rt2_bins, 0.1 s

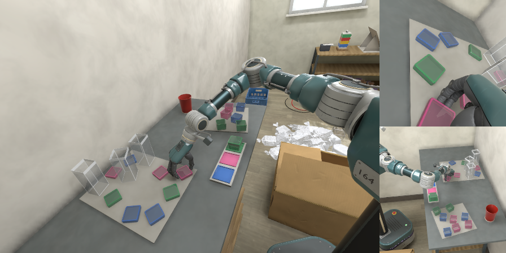R 513 -326 22, -1 3 -100, 93 37 0, 51, tips 15 12 124, 24 78 125, 6 78 125, -10 40 65, -21 40 59. Base. Camera 482 177 577, -4 -83 -56, -98 14 -13

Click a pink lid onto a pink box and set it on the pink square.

0 126 124 130 129 129 125 164 129 133 125 128 125 127 128 125 127 128 128 128 128 128 128 128 128 128
